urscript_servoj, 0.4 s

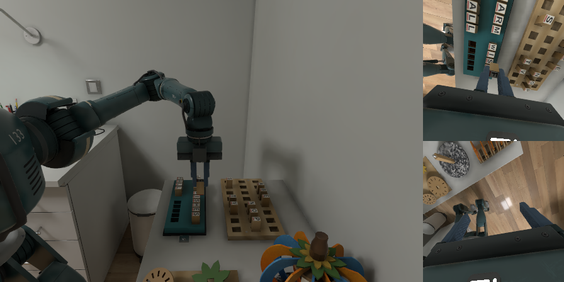R joints 163 57 -135 95 -55 108 -152, 373 -361 290, 0 0 -100, 0 -100 0, 110. L joints 122 61 -114 113 -75 88 -27, 413 278 95, 1 -1 -100, 97 25 1, 19. Torso joints 264. Base. Camera 564 -266 432, -20 91 -36, 97 22 1
servoj([2.8419, 0.9896, -2.3611, 1.6505, -0.9518, 1.8851, -2.6465]) # right
rq_move(0) # right
servoj([2.1258, 1.0633, -1.9855, 1.9638, -1.3020, 1.5291, -0.4717]) # left
rq_move(211) # left
set_torso([0.264])
set_base([0.000, 0.000, 0.0000])

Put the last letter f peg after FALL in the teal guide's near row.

servoj([2.1493, 1.2529, -1.9804, 2.2147, -1.3434, 1.5706, -0.3859]) # left
rq_move(232) # left
